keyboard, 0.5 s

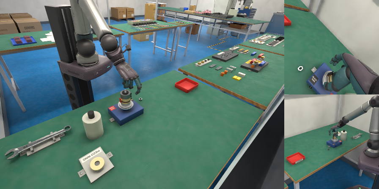R -38 405 619, 1 100 0, 81 0 -58, 64, tips 15 8 125, 24 86 126, 6 87 126, -10 40 66, -21 39 59. Base. Camera 542, 2 58 82, 100 -4 0

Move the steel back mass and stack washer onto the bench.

> a18 r1 s27 e9 x7 thumb 1 0 -1 index 0 -1 -1 middle 0 0 -1 little 0 0 1
